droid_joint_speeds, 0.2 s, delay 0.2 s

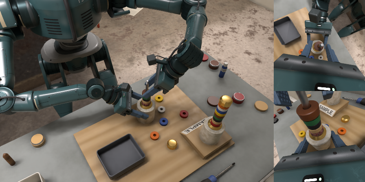R joints 59 15 -84 98 -141 36 -155, 448 167 70, 34 78 -53, 92 -40 1, 71. L joints 90 48 -87 87 -56 89 -83, 452 174 179, -31 -47 -83, -84 55 0, 46. Torso joints 361. Base. Camera 932 -81 784, -60 27 -75, 40 92 0

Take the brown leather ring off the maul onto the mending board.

[0.00, 0.00, 0.00, 0.00, 0.00, 0.00, 0.00, 0.44, 0.00, 0.00, 0.00, 0.00, 0.00, 0.01, -0.01, 0.95, 0.000, 0.000, 0.000, 0.00]
